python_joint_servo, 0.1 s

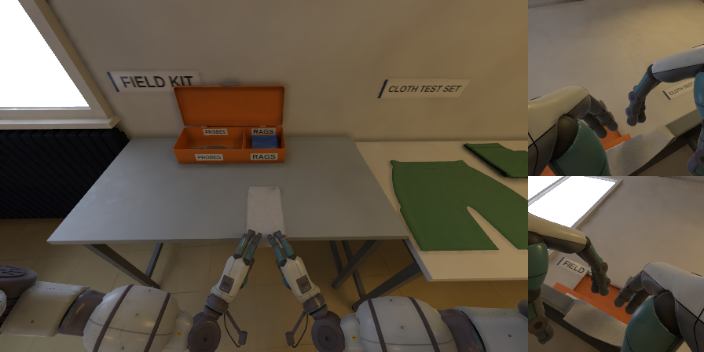R joints 55 51 -102 119 -88 -69 120, 474 -42 804, 81 39 -44, 39 20 90, 92, tips 21 2 153, 30 114 155, 6 114 154. L joints 65 48 -114 119 -83 -79 120, 476 37 811, 82 -38 -43, -39 17 -90, 92, tips 21 -2 153, 30 -114 155, 6 -114 155. Torso joints 481. Base. Head 0 45. Camera 196 0 1447, 71 0 -71, 0 -100 0
right.servo_j([0.963, 0.892, -1.783, 2.080, -1.533, -1.209, 2.096])
right.gripper.move(0.092)
right.move_thumb(0.021, 0.002, 0.153)
right.move_index(0.030, 0.114, 0.155)
right.move_middle(0.006, 0.114, 0.154)
left.servo_j([1.136, 0.833, -1.996, 2.086, -1.454, -1.380, 2.090])
left.gripper.move(0.092)
left.move_thumb(0.021, -0.002, 0.153)
left.move_index(0.030, -0.114, 0.155)
left.move_middle(0.006, -0.114, 0.155)
torso.move(0.481)
base.move(0.000, 0.000, 0.000)
head.move(0.001, 0.786)

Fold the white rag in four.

right.servo_j([0.965, 0.891, -1.780, 2.075, -1.535, -1.209, 2.105])
right.gripper.move(0.091)
right.move_index(0.030, 0.113, 0.154)
right.move_middle(0.006, 0.113, 0.154)
left.servo_j([1.138, 0.830, -1.992, 2.076, -1.458, -1.379, 2.095])
left.gripper.move(0.090)
left.move_thumb(0.021, -0.003, 0.153)
left.move_index(0.030, -0.113, 0.155)
left.move_middle(0.006, -0.113, 0.154)
